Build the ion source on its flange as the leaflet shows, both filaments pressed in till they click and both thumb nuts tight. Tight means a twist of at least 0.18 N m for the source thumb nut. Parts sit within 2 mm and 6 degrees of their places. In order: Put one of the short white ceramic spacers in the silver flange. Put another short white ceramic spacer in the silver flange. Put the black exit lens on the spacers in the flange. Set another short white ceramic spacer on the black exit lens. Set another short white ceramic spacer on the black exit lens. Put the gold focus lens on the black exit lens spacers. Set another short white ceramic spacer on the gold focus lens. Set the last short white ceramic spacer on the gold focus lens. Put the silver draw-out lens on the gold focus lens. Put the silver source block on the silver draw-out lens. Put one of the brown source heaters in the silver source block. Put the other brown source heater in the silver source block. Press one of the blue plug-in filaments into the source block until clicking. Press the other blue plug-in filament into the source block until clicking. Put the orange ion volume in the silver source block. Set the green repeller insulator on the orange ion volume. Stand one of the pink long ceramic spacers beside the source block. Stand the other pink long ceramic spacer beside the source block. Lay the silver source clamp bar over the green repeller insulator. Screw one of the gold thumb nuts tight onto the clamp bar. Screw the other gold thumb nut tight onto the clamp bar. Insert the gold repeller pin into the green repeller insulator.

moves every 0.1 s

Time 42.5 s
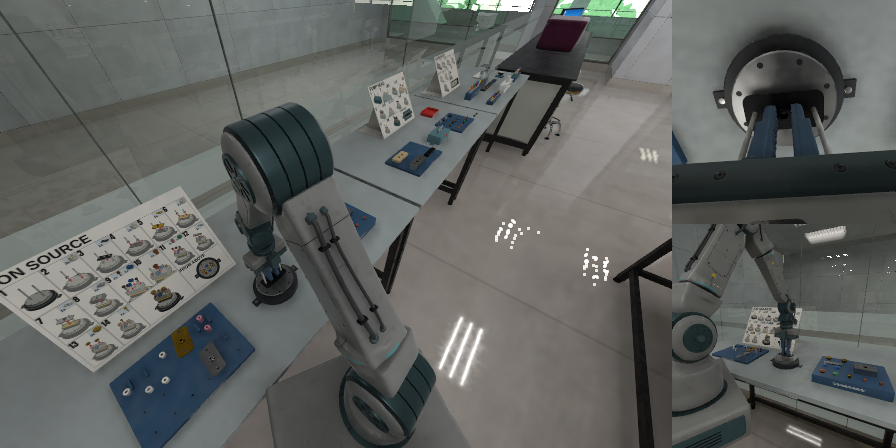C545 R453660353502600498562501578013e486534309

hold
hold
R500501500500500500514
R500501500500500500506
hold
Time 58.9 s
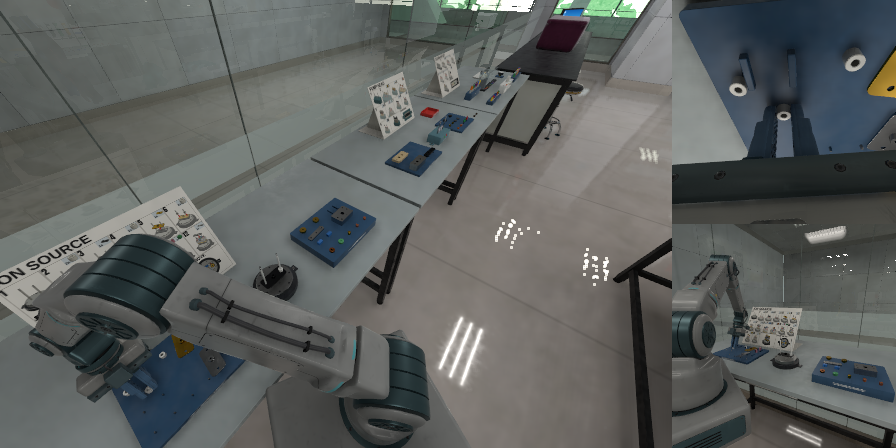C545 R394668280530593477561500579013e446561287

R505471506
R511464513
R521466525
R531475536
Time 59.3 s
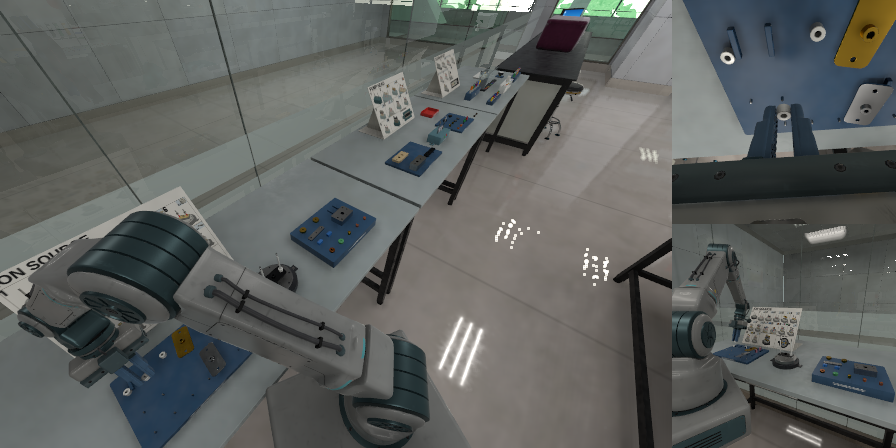C545 R398655286529593477561500579013e453552289

R536481543
R536482544
R536482543
R536483543
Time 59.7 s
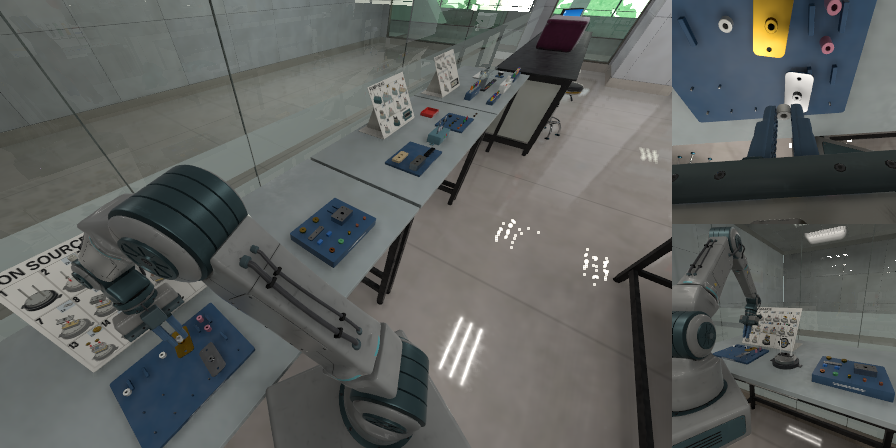C545 R413647304529593476562501579013e465542295

R536483543
R536483543e522487507
R537483543
R536483543
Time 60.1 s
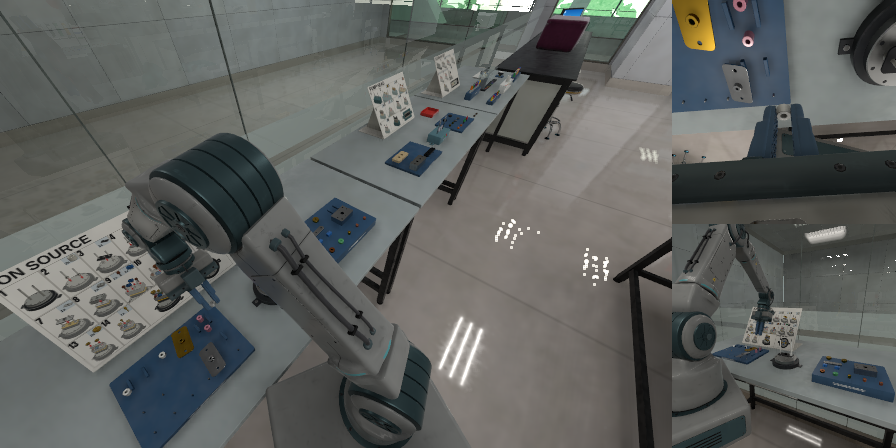C545 R428640322529593476562501579013e474537299

R537483543501500499500
R536485542
R536490540
R533496535
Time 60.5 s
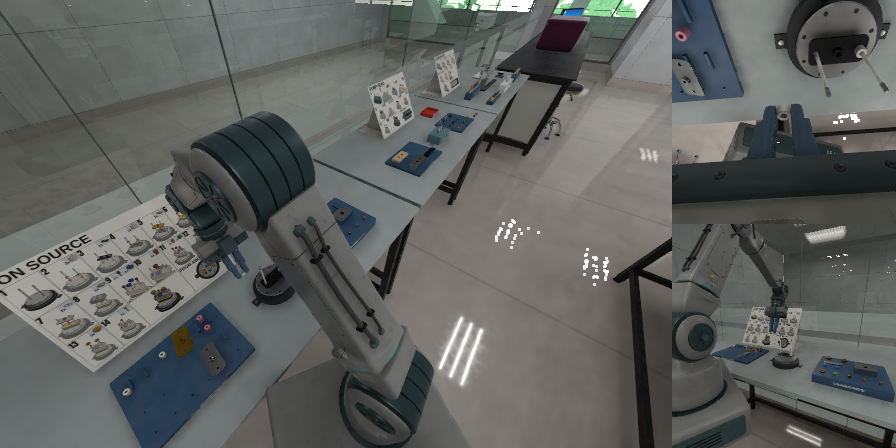C545 R443634340529593477562500579013e482534304

R523503524
R512508511
R504508504
R500504501
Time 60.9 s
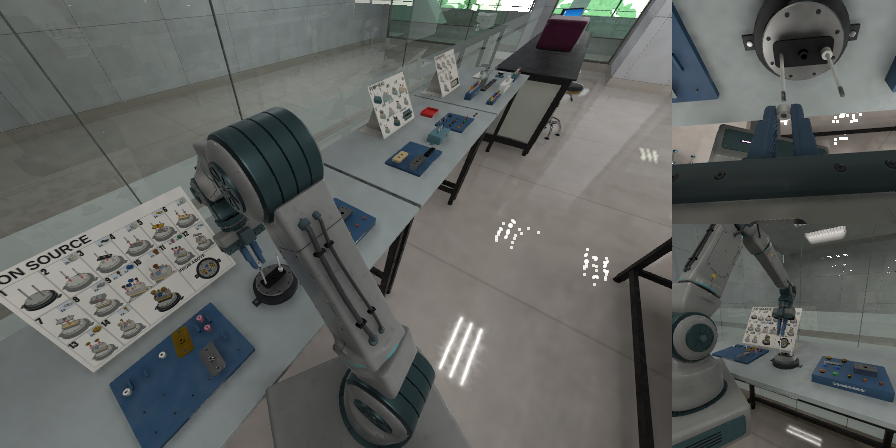C545 R450636346530593477562500579013e483534307

hold
hold
R500500500
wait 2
R500502500
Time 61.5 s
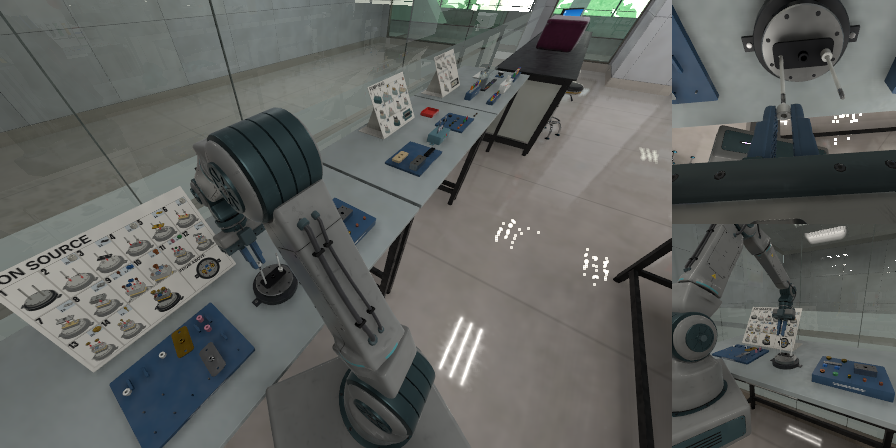C545 R449636347530593477562500579013e483534307

R500504500
R501506500
R501506500
R501505500498500502500
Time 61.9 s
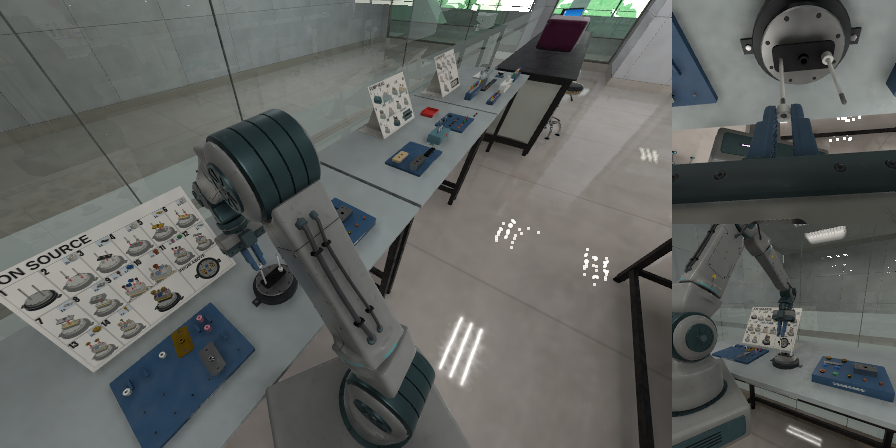C545 R450638347530593477562500579013e483535308

R500505501496500504500
R501505501496500504500
R501505501496500503500
R501505501
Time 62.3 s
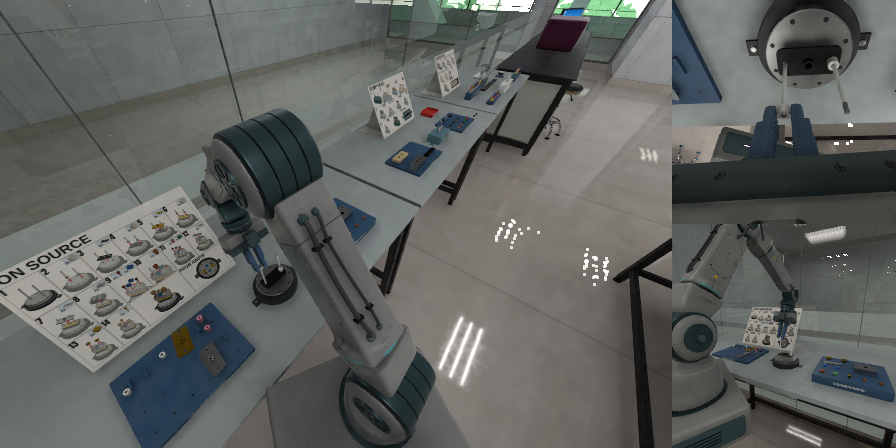C545 R450640347525593472561508579013e483535310

R501505501
R501504500
hold
hold
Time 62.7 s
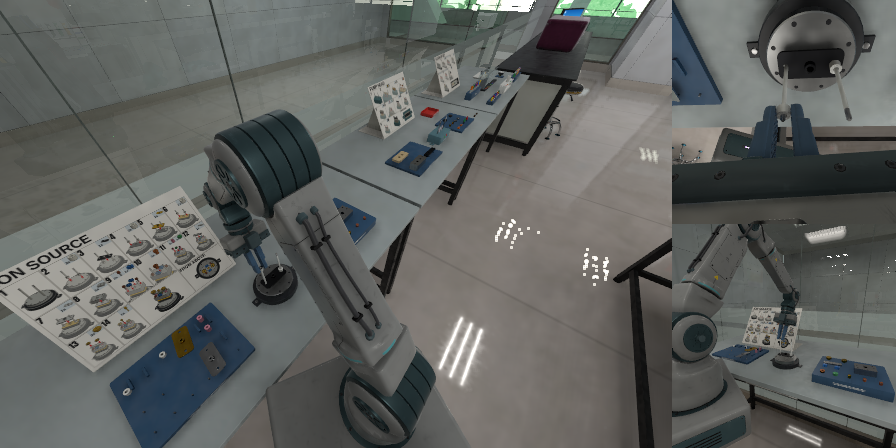C545 R450642347525592471561508578013e483536311

hold
R501505500
R500512500501500499500
R500523501502500498500
R500530500504500497500
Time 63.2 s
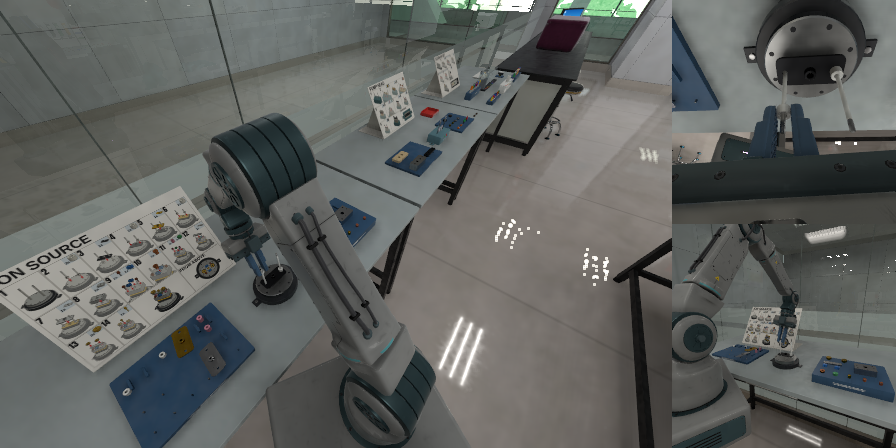C545 R449647347526592472562506579013e480538312

R500531500504500497500
R500528500503500498500
R500520500502500499500
R500511500
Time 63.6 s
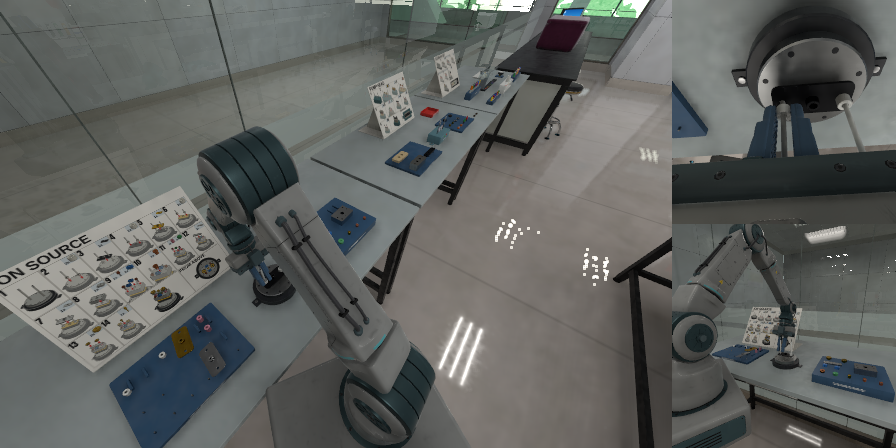C545 R450659346529593476562501579013e475542314

R500504500
hold
hold
R500500500500500500515
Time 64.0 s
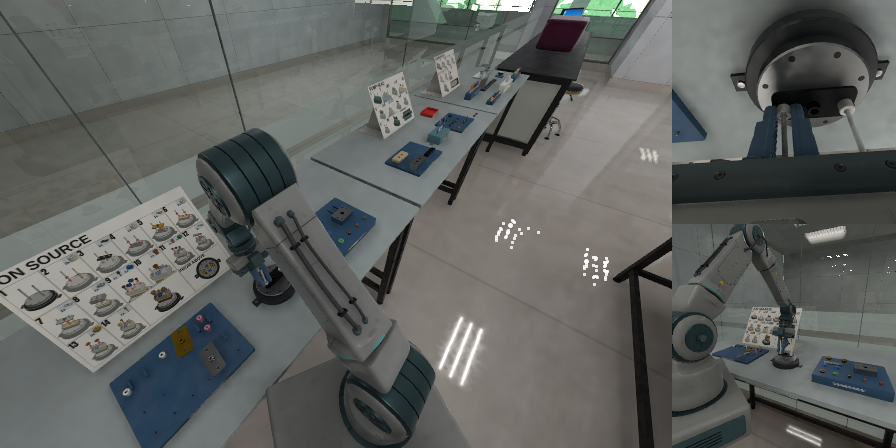C545 R449660347529593477562500579013e474543314

R500500500500500500506
hold
hold
R500499500
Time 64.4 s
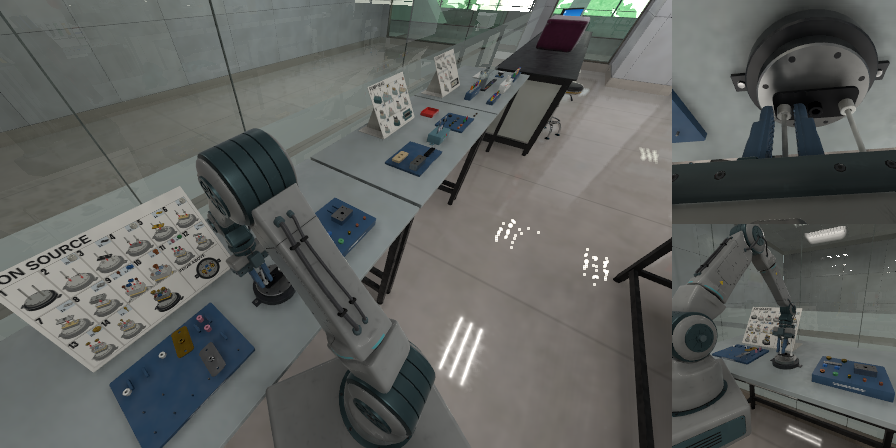C545 R449660346529593477562500579019e474543314

R500493500
R500484500
R500469500
R500457500
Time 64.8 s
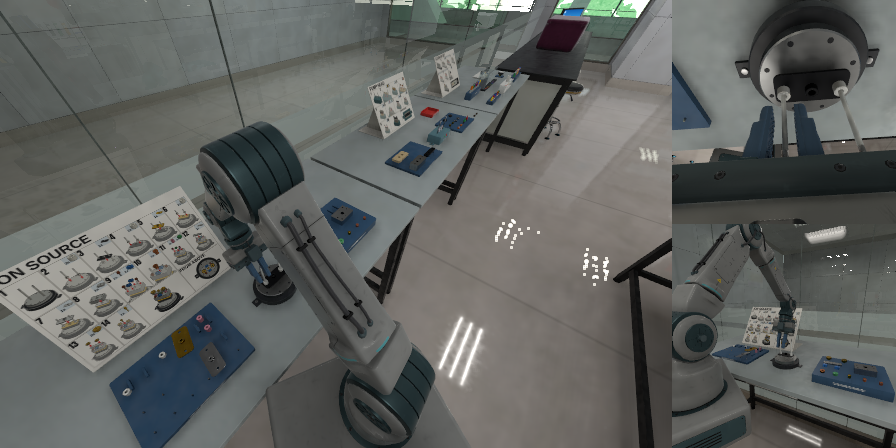C545 R449650347529593477562500579019e477540312

R497449498
R493449495500498500500
R482465490501492501500
R474483485502486503511
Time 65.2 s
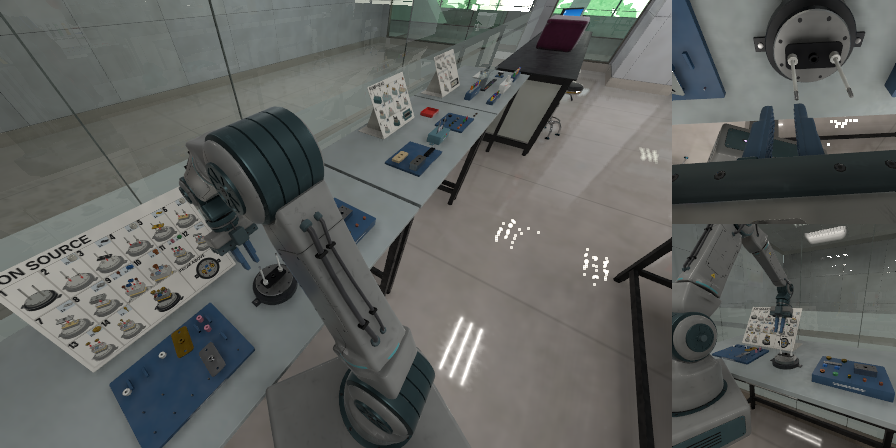C545 R444633344529594480556500583024e483533306

R471497483503483504500
R473502483503482504500
R475506483502481505500
R476508483501481505500e493501489
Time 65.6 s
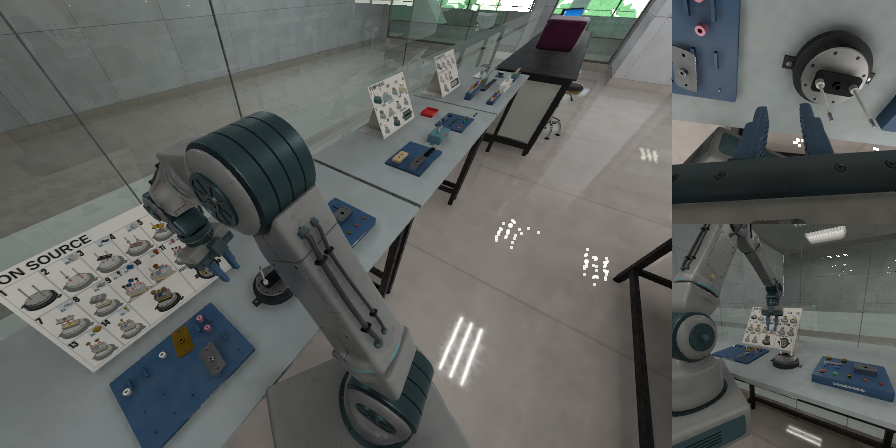C545 R433634336527596491532500595030e482533301

R478510482501481505500e493501490
R479510481501482505500
R479510482501482506500
R478510482501481506500
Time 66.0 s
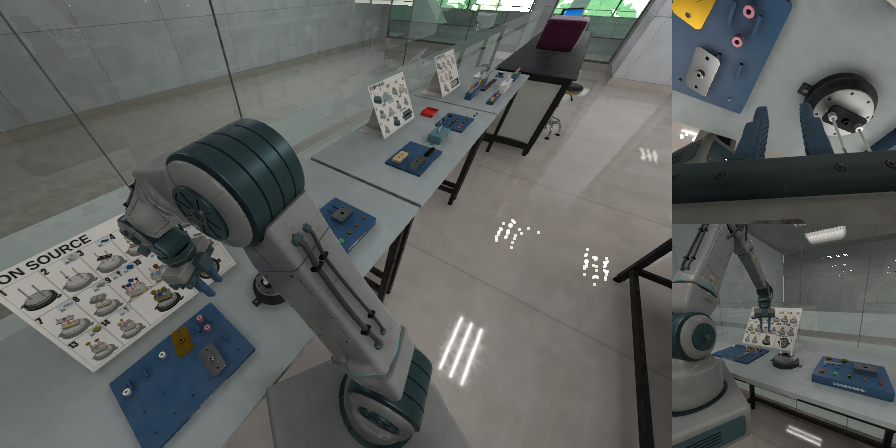C545 R424638329520598499505500600030e479533298

R478510481500481506500
R479510481500482505500
R479510482500482505500
R478510482499481506500
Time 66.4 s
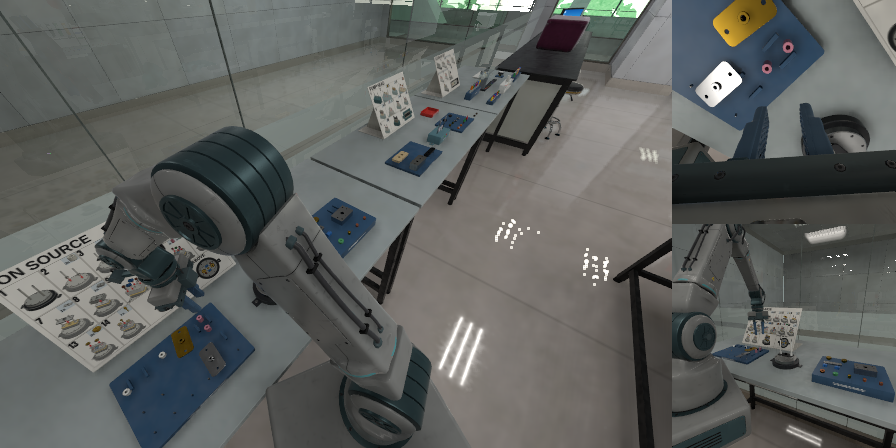C545 R415643321513599503478500597030e477534296

R478510482498481506500
R479510482498482505500
R479510482498482505500
R479511482498482505500
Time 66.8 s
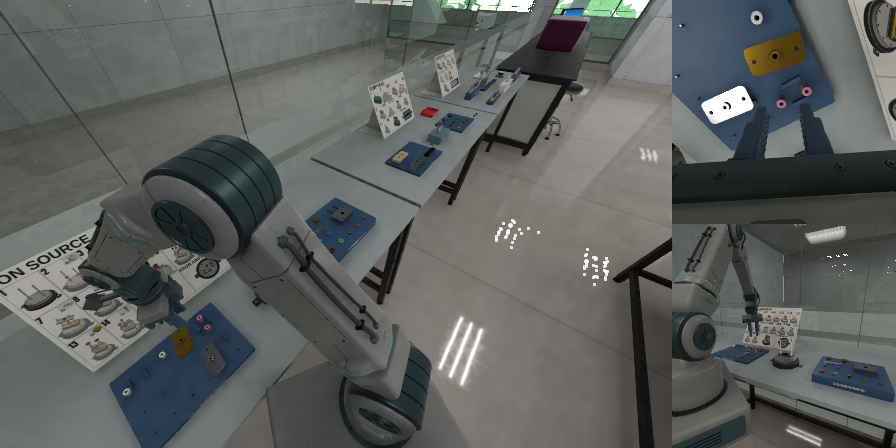C545 R406647313505600502452500588030e474536297

R481517484497483505500
R483523485497485504500
R489523491499491502500
R495518496
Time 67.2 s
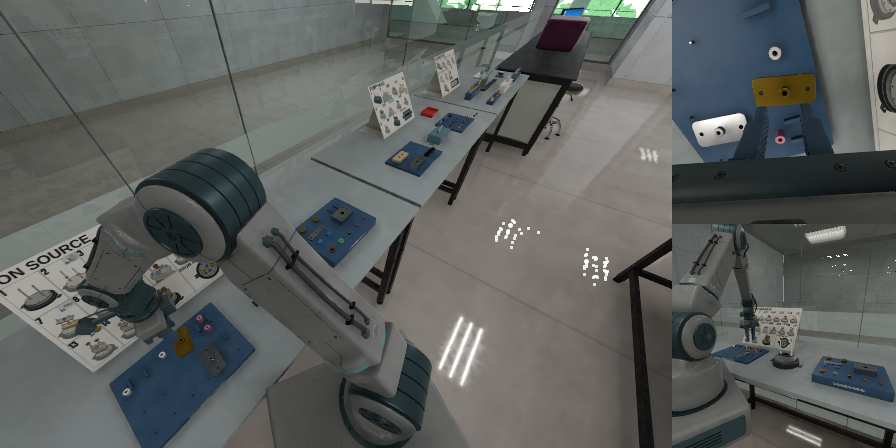C545 R400656308500600500437500578030e468541299

R499509499
hold
hold
R500500500
R500501500499500500496
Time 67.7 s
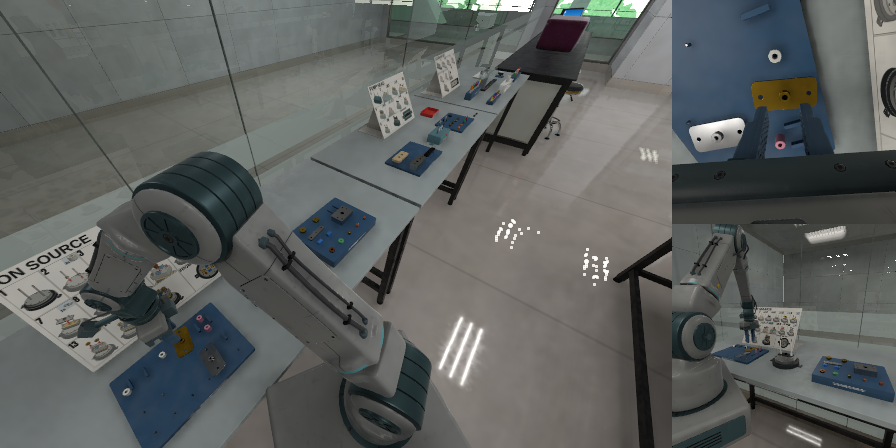C545 R400657308500600500438500578030e467542299

R500506500
R500512501
R500519500
R500524500
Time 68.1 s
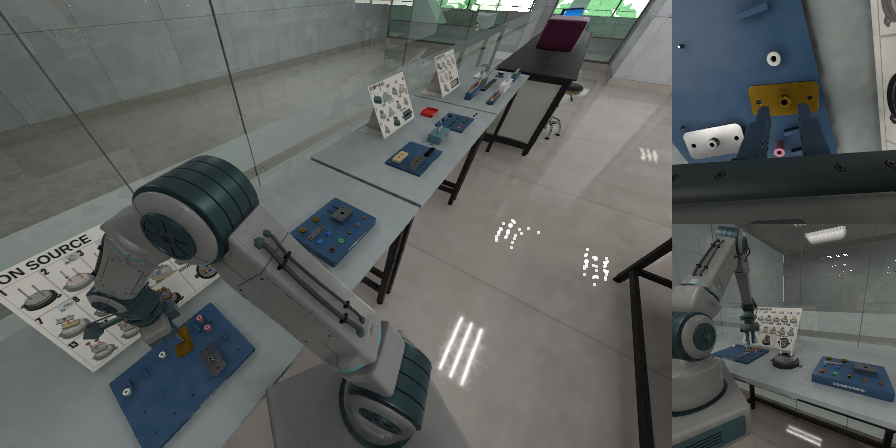C545 R400662308500600499438501578026e464544300

R500521500
R500514500
R501506500
hold
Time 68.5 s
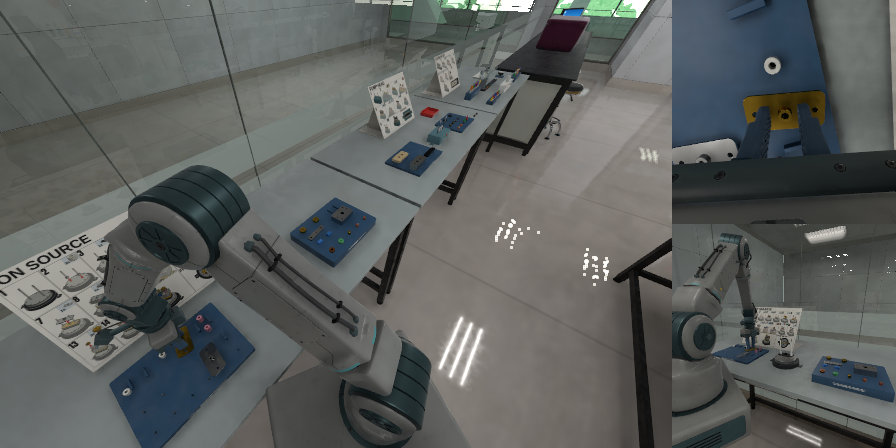C545 R400669308500600499438501578026e461547301

hold
R500500500500500501482
hold
hold
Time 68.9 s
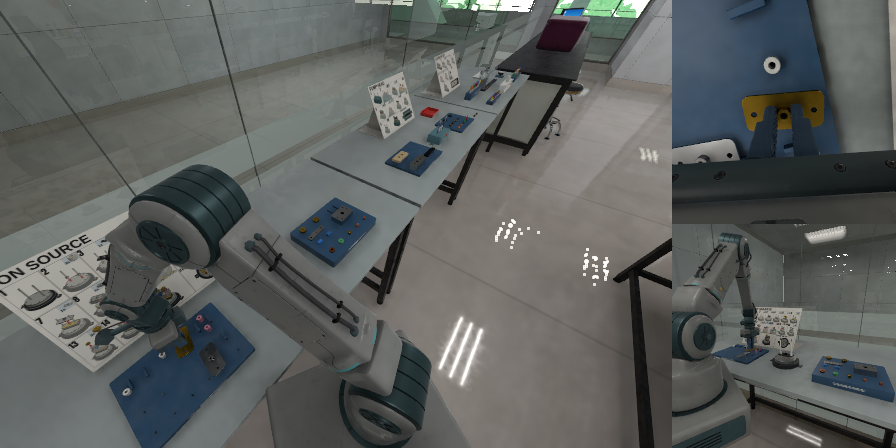C545 R400669308499600500438500578013e461547301

hold
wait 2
R500493500
R501483501
R505470504500504500500
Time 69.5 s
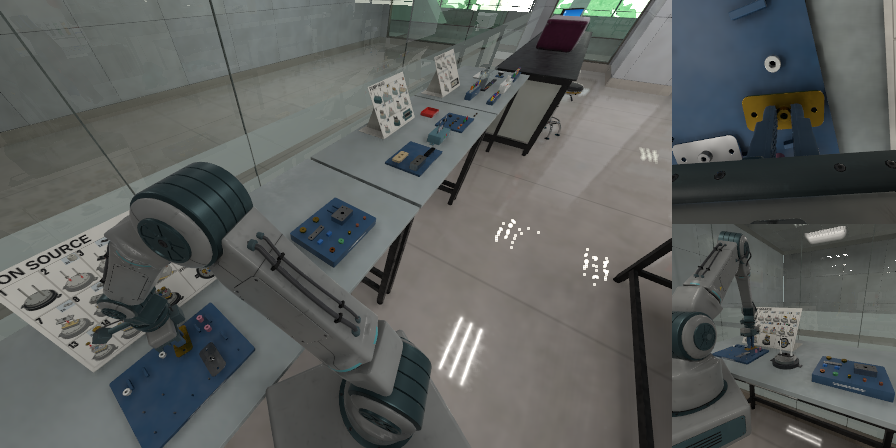C545 R400666308499600500438500578013e463545301

R510463508500508500500
R516466513500513500500
R521474517500517499500
R524480519500520499500
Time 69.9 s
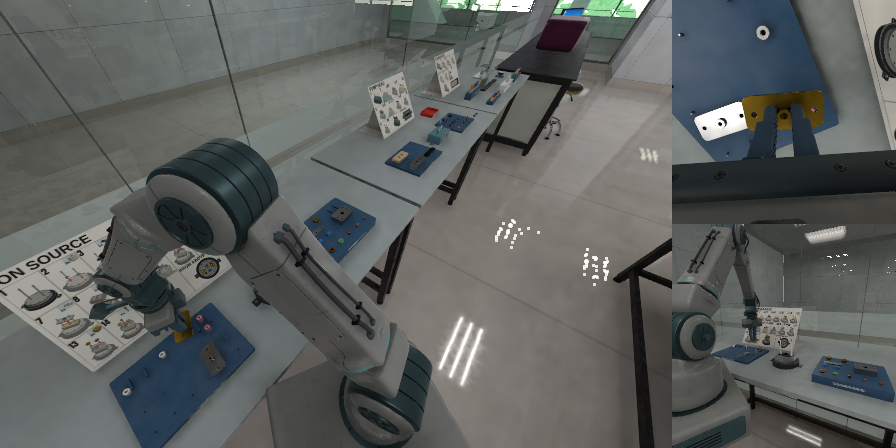C545 R405653312499600500449500586013e473537299

R524482520500520500500
R525482520500520500500
R525483521500520500500
R525483520499520500500
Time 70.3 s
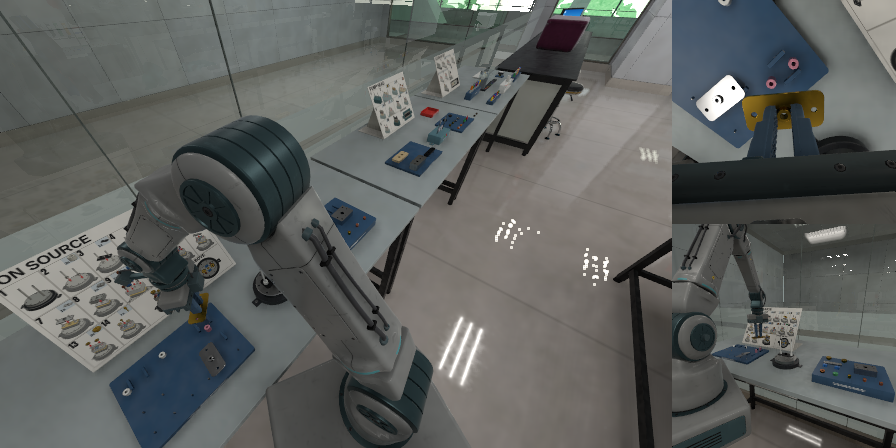C545 R416645322499600500480500598013e482532298

R525483520500519500500
R525483521500519500500
R525484521500520500500
R526486522500520500500
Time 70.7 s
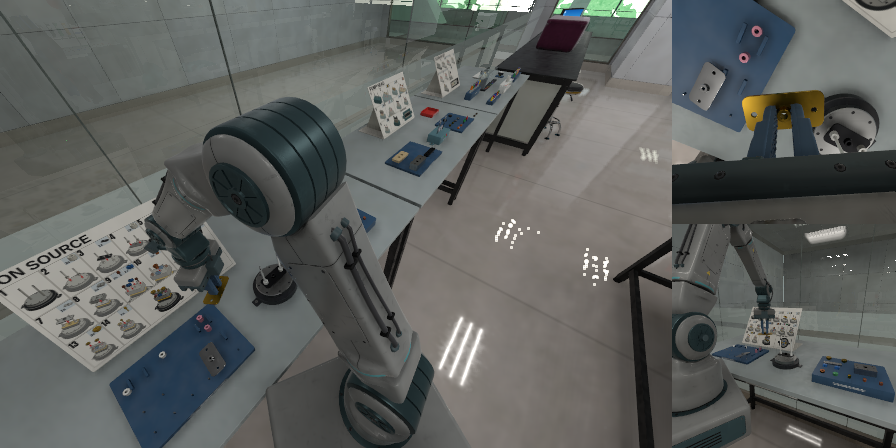C545 R427638330499600500509500600013e490528297

R527488522500520500500
R528491522500520500500
R528494522500519500500
R527496523500519500500
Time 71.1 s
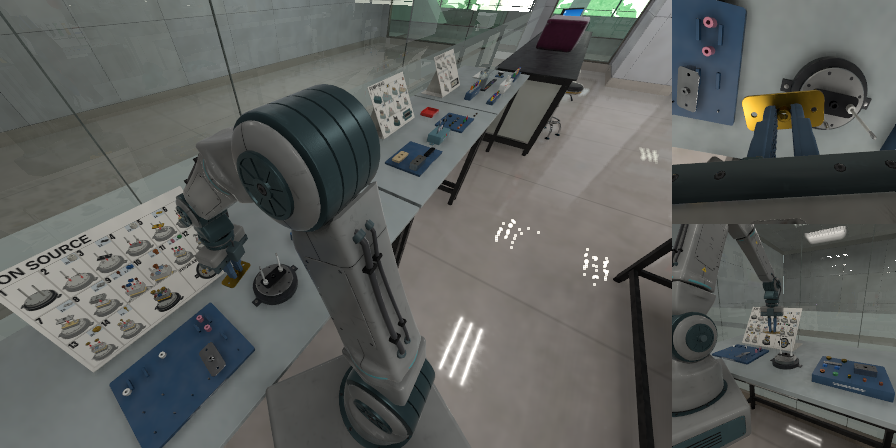C545 R438634340499600500537500593013e497525296

R528498524499519499500
R531500525500518499500
R530501525500515500500
R522504518
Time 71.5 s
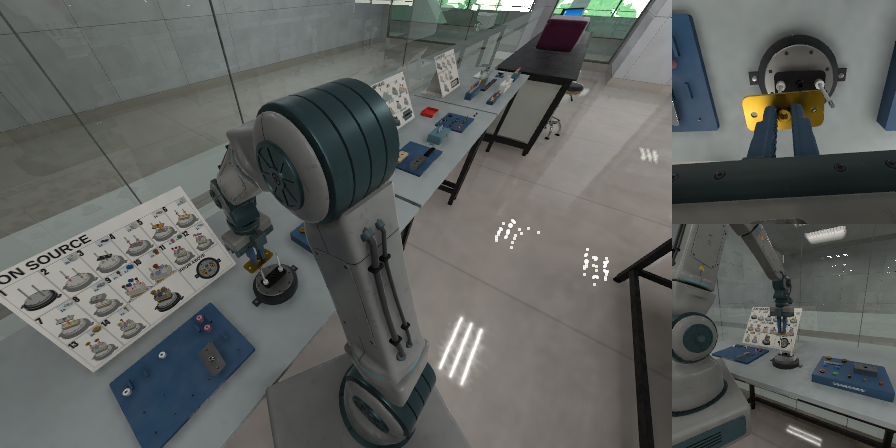C545 R450634350499600500560501580013e500525298

R512508510500503500500
R505508504
R502504501
R501501500
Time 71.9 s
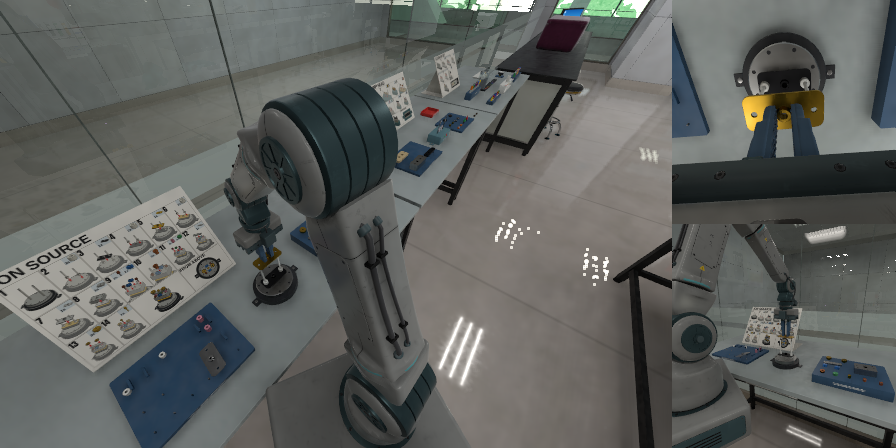C545 R453636353499600500562501578013e500525299

hold
hold
R500501500
R500502500501500501500
R500504500e497500498
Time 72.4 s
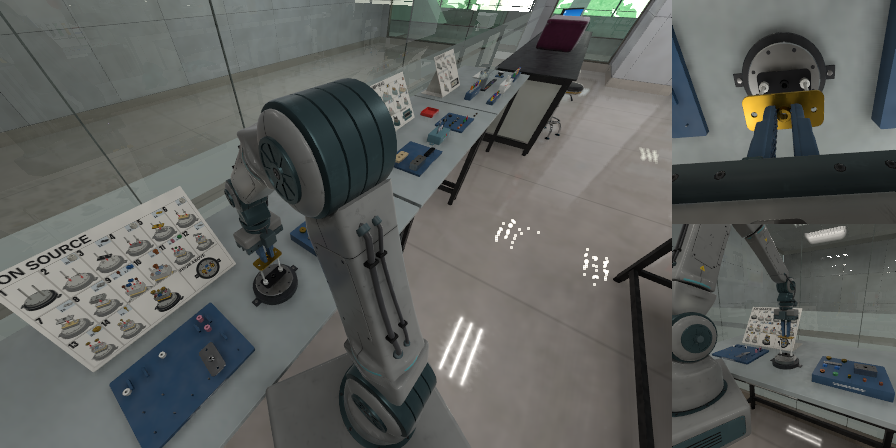C545 R454637353499600500562501579013e500525299

R500504500
R500505500499500498500
R500504500496500495500
R499504501493500492500
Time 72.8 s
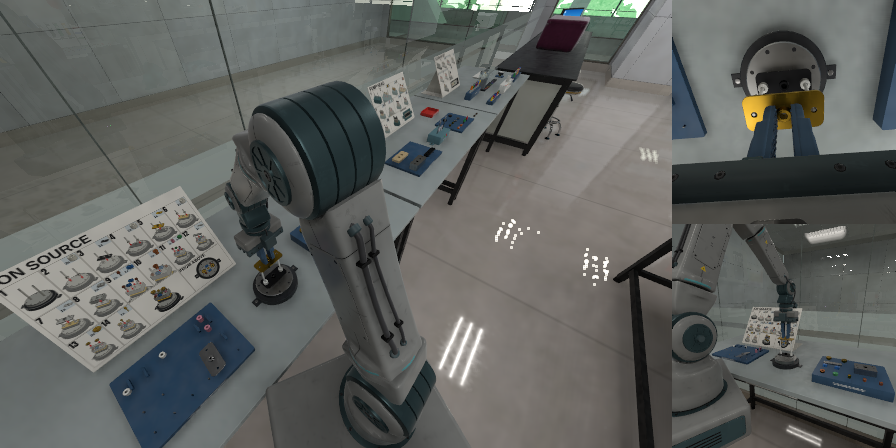C545 R454639353500600500562500579013e497526300

R499504501493500491500
R499504501494500492500
R500504500496500495500
R500505500498500498500
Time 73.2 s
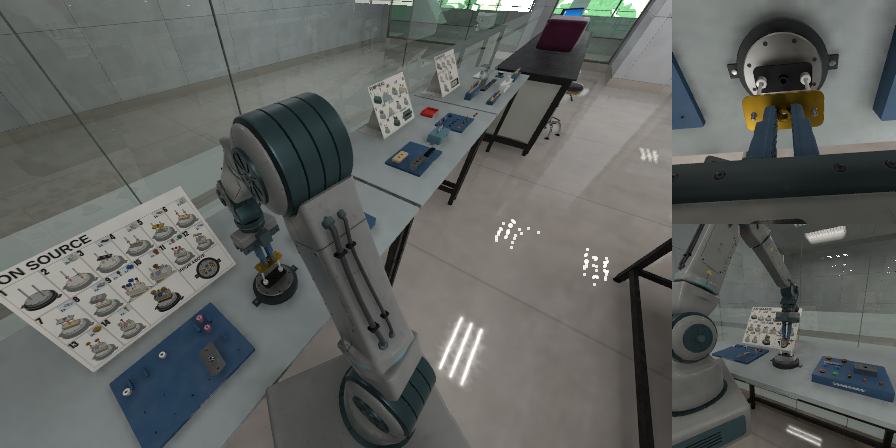C545 R453641353513599490562500579013e491530305

R500504500
R500502500
hold
hold
